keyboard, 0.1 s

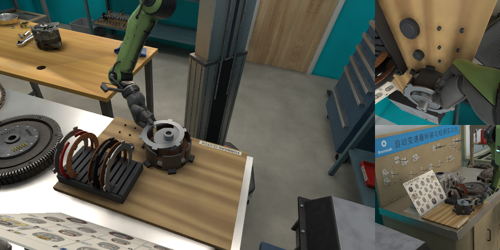R -84 530 593, 64 -13 -76, 12 99 -7, 0, tips 16 41 123, 17 54 123, 6 44 71, -10 41 64. Base. Camera 617, 5 66 75, 100 -7 0

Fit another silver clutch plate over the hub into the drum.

> d4 r1 s2 i1 l1 middle 0 0 -2 ring 0 1 -2
